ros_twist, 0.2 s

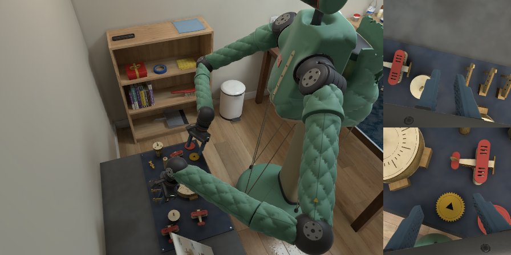R 577 156 72, 32 32 -89, 72 -70 1, 73. L 719 479 126, 37 11 -92, 29 -96 0, 22. Camera 564 1054 1136, 2 -71 -71, -100 1 -3

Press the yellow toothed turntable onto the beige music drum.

right_twist: {linear: {x: 0.003, y: 0.004, z: -0.105}, angular: {x: 0.00, y: 0.00, z: 0.00}}
right_gripper: {position: 0.073}
left_twist: {linear: {x: 0.000, y: 0.000, z: 0.000}, angular: {x: 0.00, y: 0.00, z: 0.00}}
left_gripper: {position: 0.022}
